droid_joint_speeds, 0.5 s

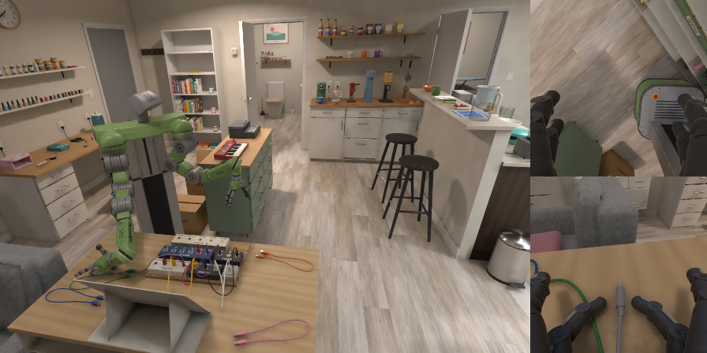R joints 15 12 62 7 25 -165 -74, 384 -455 811, -72 -51 -47, -58 82 0, 126, tips 18 -83 143, 18 82 143, -18 23 147, -18 -23 147. L joints 34 -39 92 65 74 -164 131, 363 385 853, 0 0 -100, 0 -100 0, 126, tips 18 74 147, 18 -74 147, -18 -74 147, -18 74 147. Torso joints 610. Base. Camera 1777 -420 1775, -73 53 -43, 60 80 -4

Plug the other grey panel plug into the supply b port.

[0.00, -0.01, -0.02, 0.03, -0.02, 0.02, -0.01, 0.00, 0.000, 0.000, 0.000, 0.000, 0.000, 0.000, 0.000, 0.000, 0.000, 0.000, 0.000, 0.000, 0.00, 0.00, 0.00, 0.00, 0.00, 0.00, 0.00, 0.00, 0.000, 0.000, 0.000, 0.000, 0.000, 0.000, 0.000, 0.000, 0.000, 0.000, 0.000, 0.000, 0.000, 0.000, 0.000, 0.000]
